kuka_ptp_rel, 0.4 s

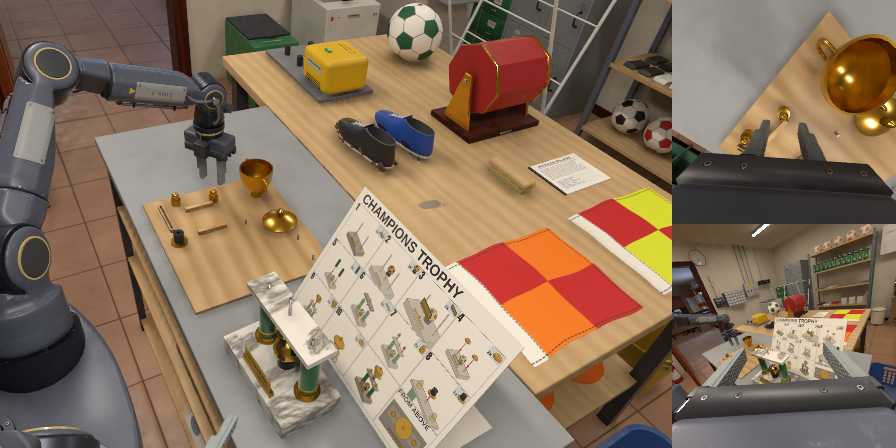R joints 19 -18 -45 120 58 92 64, 284 -343 358, 75 66 -7, 65 -75 -12, 110. L joints 51 43 42 73 131 -72 33, 503 474 87, 0 0 -100, 59 -80 0, 40. Torso joints 540. Base. Camera 155 -562 876, 44 62 -65, 86 -50 10

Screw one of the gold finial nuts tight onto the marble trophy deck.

L: PTP_REL {A1 0.27, A2 3.12, A3 -1.63, A4 1.18, A5 -1.96, A6 4.01, A7 1.11}
